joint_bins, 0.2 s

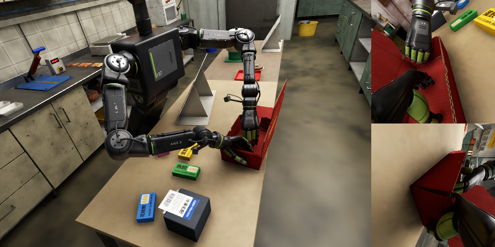R joints 45 41 -73 98 40 -29 -52, 531 -86 816, 78 -1 -63, -10 98 -14, 15, tips 14 31 124, 20 62 125, 4 60 125, -13 58 121, -28 57 109. L joints 83 32 -120 92 83 -19 -3, 471 60 796, 1 -1 -100, -41 91 -1, 73, tips 9 -4 123, 20 -89 125, 4 -95 125, -12 -92 122, -28 -93 108. Torso joints 438. Base. Camera 782 -686 1455, -55 62 -56, 80 59 -14

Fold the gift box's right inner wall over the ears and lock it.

128 128 128 128 128 128 128 36 128 128 128 128 127 129 128 128 128 128 128 128 128 128 128 128 128 128 128 128 128 128 197 128 128 128 128 128 128 128 128 128 128 128 128 128 128 128 128 128 128 128
